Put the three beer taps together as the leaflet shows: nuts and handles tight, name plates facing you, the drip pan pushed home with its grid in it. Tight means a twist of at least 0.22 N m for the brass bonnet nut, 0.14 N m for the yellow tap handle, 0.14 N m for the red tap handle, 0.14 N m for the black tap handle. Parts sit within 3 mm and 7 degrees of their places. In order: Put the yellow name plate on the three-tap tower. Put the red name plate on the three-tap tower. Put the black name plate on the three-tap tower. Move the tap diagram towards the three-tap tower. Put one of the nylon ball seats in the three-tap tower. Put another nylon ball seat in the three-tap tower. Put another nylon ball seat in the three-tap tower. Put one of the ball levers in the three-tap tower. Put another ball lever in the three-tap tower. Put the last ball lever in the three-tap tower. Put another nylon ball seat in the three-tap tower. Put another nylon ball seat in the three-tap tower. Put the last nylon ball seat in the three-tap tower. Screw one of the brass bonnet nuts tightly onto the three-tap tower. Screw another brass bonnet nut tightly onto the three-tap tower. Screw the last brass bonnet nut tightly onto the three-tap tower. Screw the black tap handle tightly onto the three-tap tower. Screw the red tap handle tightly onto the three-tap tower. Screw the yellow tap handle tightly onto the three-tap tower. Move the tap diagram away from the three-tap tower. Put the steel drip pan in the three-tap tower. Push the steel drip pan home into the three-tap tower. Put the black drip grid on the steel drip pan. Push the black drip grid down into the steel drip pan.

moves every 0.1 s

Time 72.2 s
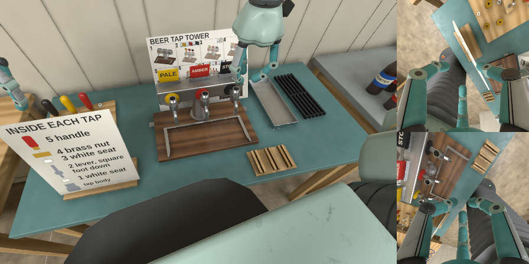C554 R528570341500600500522500402023t500480647i517510647m483510646e596524329 L408567315503599488477513596059t500538646i532482647m468481646e373528261 E479554

L517533532490500498500
L513526524493500499500
L508515514
L504507506
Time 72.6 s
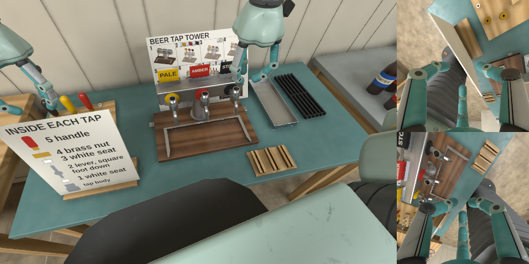C555 R528570340500600500522500402023t500480647i517510647m483510646e596524328 L412575323505598479477521595059t500538646i532482647m468481646e379531271 E479554

hold
L500500499
hold
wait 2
L500507495
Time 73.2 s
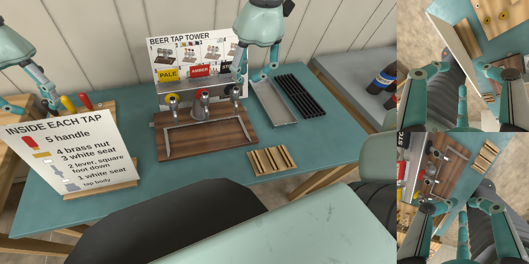C555 R528570340500600500522500402023t500480647i517510647m483510646e596524329 L412575323505598480477521595059t500538646i532482647m468481646e380532272 E479554

L500515491500501500500t500496500i496502500m503502500
L500522489t500496499i495503499m505503499
L500524489t500486496i482510494m518510494
L500523490t500497499i496502499m504502499
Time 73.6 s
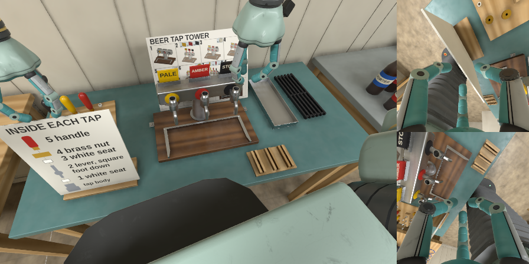C555 R528570340500600500522500402023t500480647i517510647m483510646e596524329 L412581321504598480478521595046t500532645i526485645m473485645e378536271 E479554

L501522492t500489497i487508495m513508495
L501520494t500505502i508495503m493496503
L502518494t500505502m493496503
L501512496
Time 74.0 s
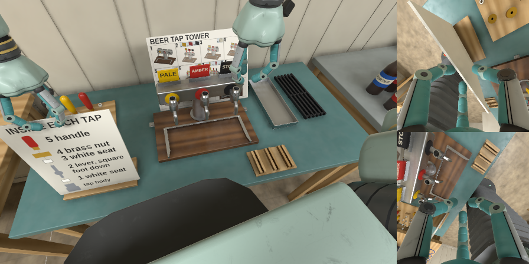C555 R528570340500600500522500402023t500480647i517510647m483510646e596524329 L412588319504598479478521595041t500530645i524486645m476486645e376542270 E479554

hold
hold
Lt500497500i497502500m504502500
Lt500496500
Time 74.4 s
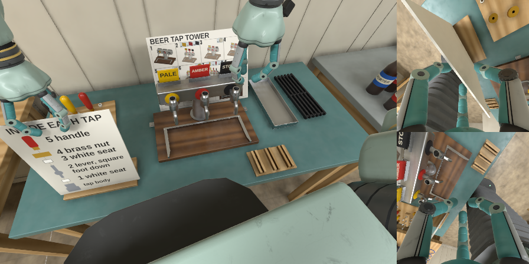C555 R528570340500600500522500402023t500480647i517510647m483510646e596524329 L412590319504598480478521595049t500533646i528484646m472484647e376543270 E479554

Lt500496500i496502500m505503500
Lt500496500i496502500m504503500
Lt500496500i496502500m504503500
Lt500496500i496502500m505503500
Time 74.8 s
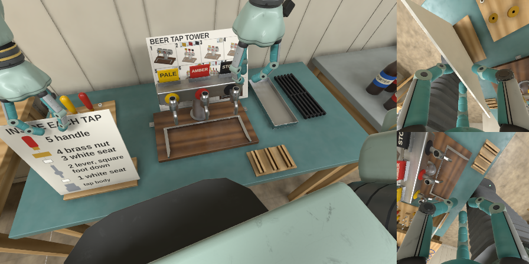C555 R528570340500600500522500402023t500480647i517510647m483510646e596524329 L412590319504598479478521595037t500527646i523486646m477487647e376543270 E479554

Lt500496500i496503500m505502500
Lt500496500i496503500m505502500
Lt500496500i496503500m505503500
Lt500496500i496502500m505503500
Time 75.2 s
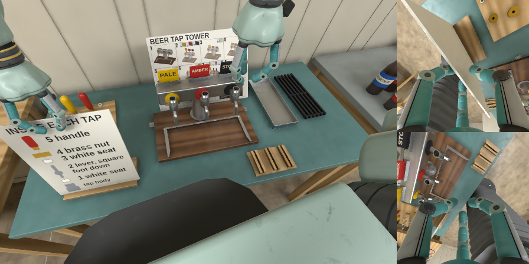C555 R528570340500600500522500402023t500480647i517510647m483510646e596524329 L412590319504598479478521595026t500522646i519489646m483490647e376543270 E479554

Lt500496500i496502500m505503500
Lt500496500i496502500m505503500
Lt500496500i496502500m505503499
Lt500496500i496502500m505503499
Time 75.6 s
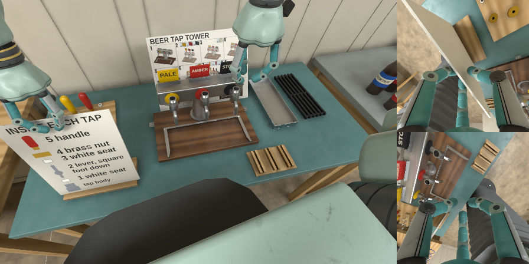C554 R528570340500600500522500402023t500480647i517510647m483510646e596524329 L412590319504598479478521595018t500518646i515491647m487492647e376543270 E479554

Lt500496500i496502500m505503499
Lt500496500i496503500m505503500
Lt500496500i496503500m504503500
Lt500496501i496503500m505503500
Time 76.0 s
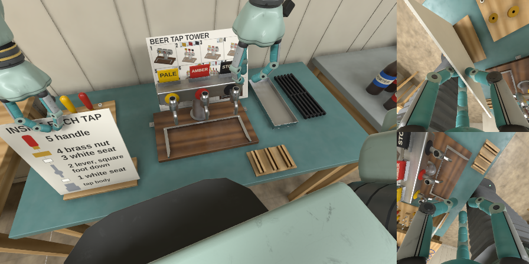C554 R528570340500600500522500402023t500480647i517510647m483510646e596524329 L412590319504598479478521595007t500513646i510494647m492495647e376543270 E479554

Lt500500501i495503500m504503499
Lt500495497i493504496m508506495
Lt500483489i479512484m521514482
Lt500472481i469518471m532520469
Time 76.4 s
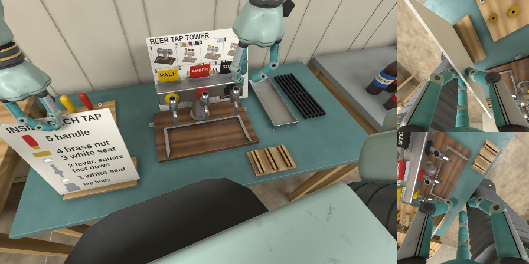C554 R528570341500600500522500402023t500480647i517510647m483510646e596524329 L412590319504598479478521595002t500512647i507496647m494496647e376543270 E479554

Lt500471479i467519467m534520465
hold
Lt500472480
hold
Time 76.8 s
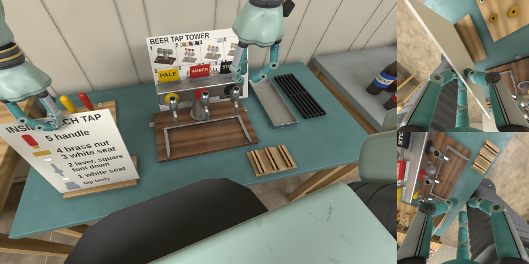C555 R528570340500600500522500402023t500480647i517510647m483510646e596524329 L412590319504598479478521595000t500510645i506496645m496496646e376543270 E479554

Lt500473481
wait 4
L500498499
hold
hold
L501496491503500500500
L503494484506500501500
L504492477508500502500e488508484
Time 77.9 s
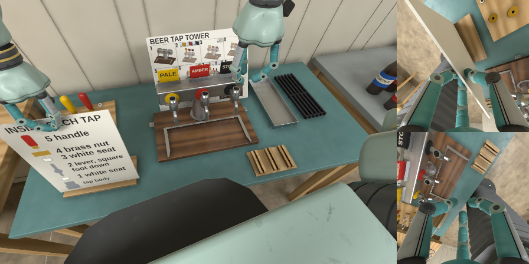C555 R528570340500600500522500402023t500480647i517510647m483510646e596524328 L412589317504598482478519596000t500510645i506496645m496496646e374543268 E479554

L505489476509500502500
L504482482
L503473489
L501470495
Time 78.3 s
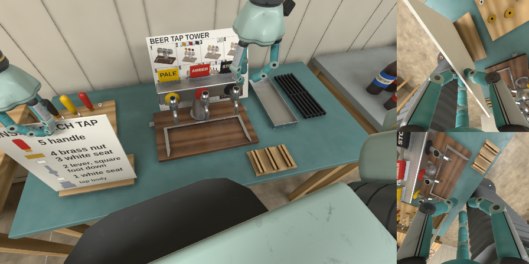C554 R528569340500600500522500402023t500480647i517510647m483510646e596524329 L414585312502599489477511597000t500510645i506496645m496496646e371543264 E479554

L501471498
L501480498
L501488498
hold
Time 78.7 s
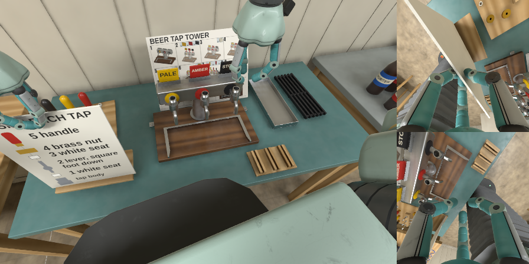C555 R528569340500600500522500402023t500480647i517510647m483510646e596524329 L414578311502599489477511597000t500510645i506496645m496496646e372538263 E479554

hold
hold
L500498499
hold
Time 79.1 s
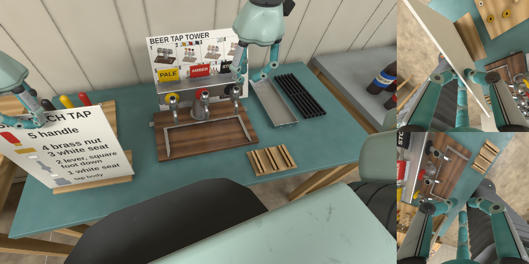C555 R528569340500600500522500402023t500480647i517510647m483510646e596524329 L414578311502599489477511597000t500510645i506496645m496496646e372538263 E479554

L506497499
L516497498
L529496496
L542496495
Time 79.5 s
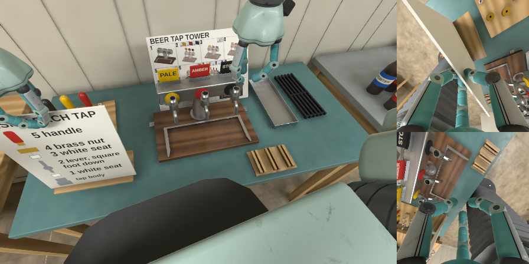C554 R528569340500600500522500402023t500480647i517510647m483510646e596524329 L416578311502599489477511597000t500510645i506496645m496496646e373538265 E479554

L551495495501500499500
L557495495
L559495494
L560496494500499499500
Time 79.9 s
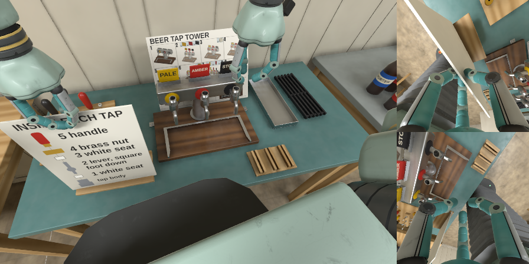C555 R528569340500600500522500402023t500480647i517510647m483510646e596524329 L434577310503599490477510597000t500510645i506496645m496496646e380540275 E479554

L559497494
L559498494500499498500
L559499494
L559500494
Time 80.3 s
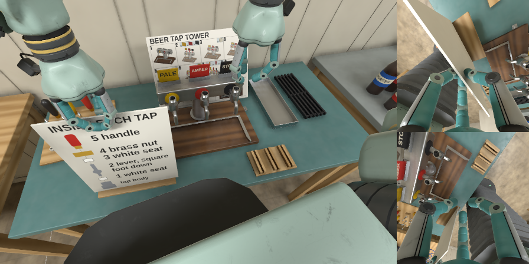C555 R528569340500600500522500402023t500480647i517510647m483510646e595524328 L453576309504599490476511597000t500510645i506496645m496496646e392542286 E479554

L556503494
L551506494
L540509495500499499500
L527512496
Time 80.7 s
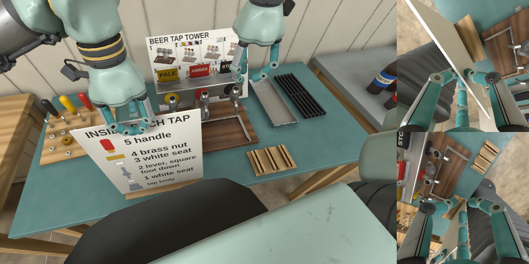C555 R528569340500600500522500402023t500480647i517510647m483510646e595524328 L468578308504599490476511597000t500510645i506496645m496496646e404545295 E479554

L514515497
L505516497500500499500
L501516498
L500516499
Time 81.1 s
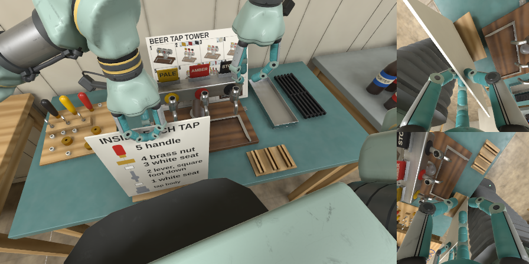C555 R528569340500600500522500402023t500480647i517510647m483510646e595524329 L473584307505599490476511596000t500510645i506497645m496496646e407550296 E479554

L499514502499500499500
L497510507497500499500
L496506512496500499500
L495504515495500499500
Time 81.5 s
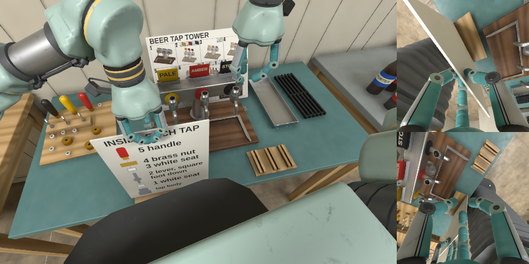C555 R528569340500600500522500402023t500480647i517510647m483510646e595524329 L473588309506599487476514596000t500510645i506497645m496496646e407553296 E479554

L495503516494500499500
L496502515494500498500
L497501512495500498500
L498501507497500499500
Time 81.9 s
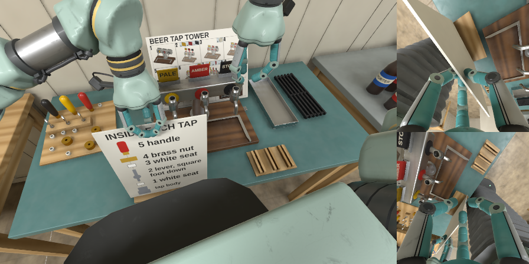C555 R528569340500600500522500402023t500480647i517510647m483510646e595524328 L472589314508598481476521595000t500510645i506497645m496496646e407552296 E479554

hold
L499499500
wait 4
L499499498
hold
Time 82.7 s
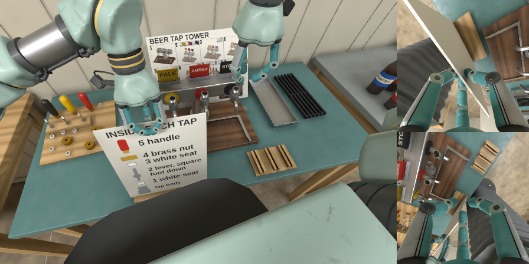C555 R528569340500600500522500402023t500480647i517510647m483510646e595524328 L471590315508598479476522595000t500510645i506497645m496496646e407552296 E479554

hold
Lt500485492i482511487m519512486
L499500498t500500501i499500500m501500500
Lt500501500i501499500m499499500
Lt500502499i502499499m498499499
Lt500503499i503499499m497499499
Lt500508500i508496500m490495500
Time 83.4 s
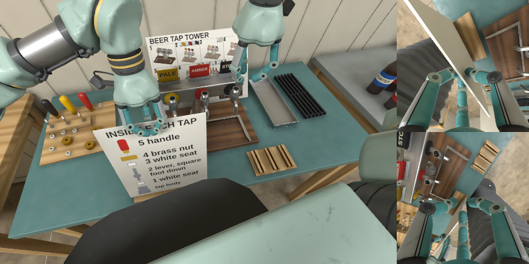C555 R528569340500600500522500402023t500480647i517510647m483510646e595524329 L471590315508598479476522595005t500514646i508495645m493495646e407552296 E479554

Lt500519500i515491501m483491500
Lt500526500i518490502m480490501
Lt500514500i514492501
Lt500503501
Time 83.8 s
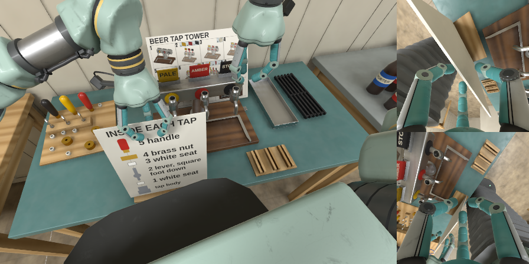C555 R528569340500600500522500402023t500480647i517510647m483510646e595524329 L471590315508598479476522595047t500537646i525486647m475486646e407552296 E479554

Li504498500
hold
L499494499t500499500
L499486501
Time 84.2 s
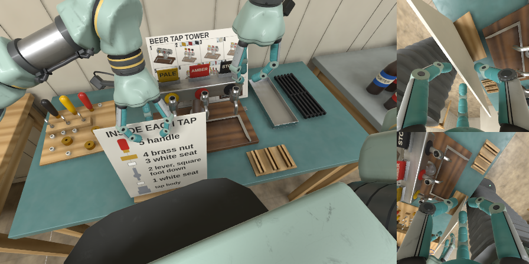C555 R528569340500600500522500402023t500480647i517510647m483510646e595524329 L471590315508598479476522595050t500533647i528484647m472484647e407552296 E479554

L498478503
L498472504
L497471504
L497473503
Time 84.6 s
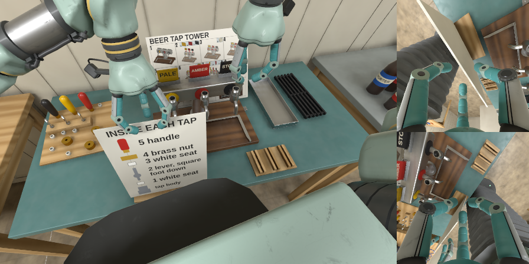C555 R528569340500600500522500402023t500480647i517510647m483510646e595524329 L471583317508598479476522595049t500533647i528484647m472484647e408546297 E479554

L498480502
L499487501
hold
hold
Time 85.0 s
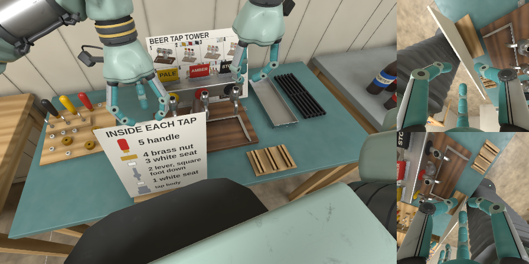C555 R528569340500600500522500402023t500480647i517510647m483510646e595524329 L470578318508598479476522595049t500533647i528484647m472484647e408542297 E479554

hold
hold
L486497493501500500500t500491500i493504500m508504500
L472495488502500501500t500496499i496503499m505503499
L454493481504500501500t500486495i483510493m518510493e460498477
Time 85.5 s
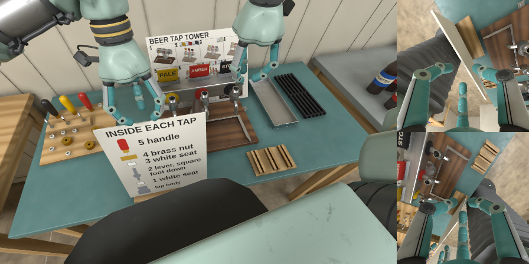C555 R528569340500600500522500402023t500480647i517510647m483510646e595524328 L467577317507598480476521595040t500528647i525486647m476486647e405541295 E479554

L443492477505500502500t500495500i496502500m504502500e453496470
L437491474506500502500t500498501m502501501
L435491473506500502500t500501502i502498503
L435490473506500503500t500493497i491505496m509505496
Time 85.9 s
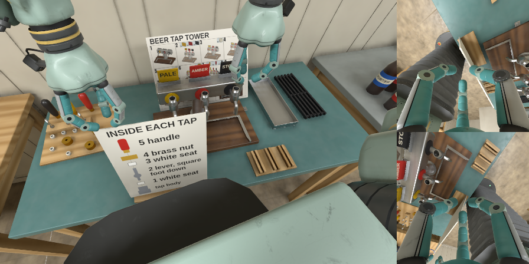C555 R528569340500600500522500402023t500480647i517510647m483510646e595524329 L449575310506599486476515596029t500523646i520488646m481489646e389540284 E479554

L435490473506500503500t500483492i478513487m522513487
L435490473507500503500t500498500i497502499m503502499
L434491473507500503500t500506504i508496505m492495505
L434491473507500503500m487492507
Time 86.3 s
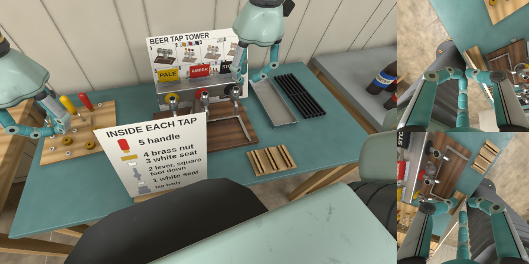C555 R528570340500600500522500402023t500480647i517510647m483510646e596524329 L429572302503600494475507597012t500517644i512494643m489494643e374537266 E479554

L436491473506500502500t500505502
L445491476504500502500e474498447
L456493481503500501500i501499500e481499456
L473495488e489500473
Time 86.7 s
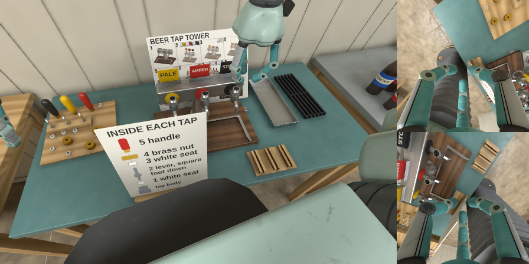C554 R528569341500600500522500402023t500480647i517510647m483510646e596524329 L410570295501600499475501597027t500522646i519489647m481489646e365535248 E479554

L486497494501500501500e495500487
Le499499497
hold
hold
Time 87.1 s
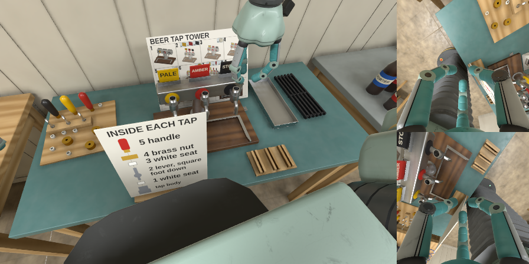C554 R528569341500600500522500402023t500480647i517510647m483510646e596524329 L407570294500600500475500597028t500522646i519489647m481489647e363535244 E479554

hold
hold
L501499499
hold
L502499500
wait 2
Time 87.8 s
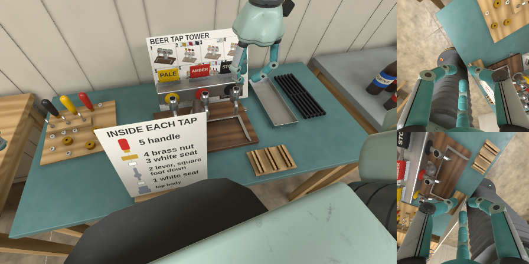C554 R528570341500600500522500402023t500480647i517510647m483510646e596524329 L407570294500600500475500597028t500522646i519489647m481489647e363535244 E479554

hold
hold
B500500498
B500502491
B499504481
